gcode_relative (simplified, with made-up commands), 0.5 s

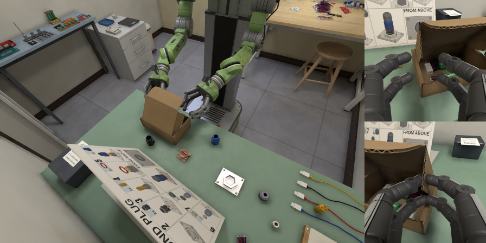R 588 -40 99, 91 28 -30, 30 -96 -1, 0, tips 19 -6 146, 18 7 145, -18 7 144, -18 -3 144. L 558 136 109, 90 -29 -33, -30 -95 1, 40, tips 18 27 146, 18 -29 146, -18 -27 146, -18 28 146. Base. Camera 919 396 626, -46 -39 -80, -55 83 -8

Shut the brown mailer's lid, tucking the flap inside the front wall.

T1 G91 G1 X-0.4 Y-0.2 Z0.3 A0.0 B0.0 C0.0 S0.5
T2 G91 G1 X-41.6 Y-30.5 Z72.6 A3.0 B11.9 C8.9 S40.1
